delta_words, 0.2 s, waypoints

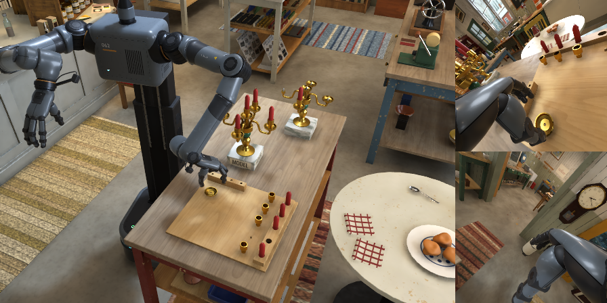R -569 781 1056, 0 100 0, -26 0 -96, 96, tips 17 -13 122, 29 106 123, 6 107 125, -18 107 121. L -60 1124 1189, 3 100 1, -95 3 -31, 70, tips 17 -4 124, 27 -89 125, 6 -90 125, -13 -40 67. Base. Camera 1205, 0 63 78, 100 0 0

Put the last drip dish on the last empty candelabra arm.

R right 0t500500500 L left 8 down 16 away 2 tipaway 0 open 1t500500500i500500500m500500500r500500500 B500500500
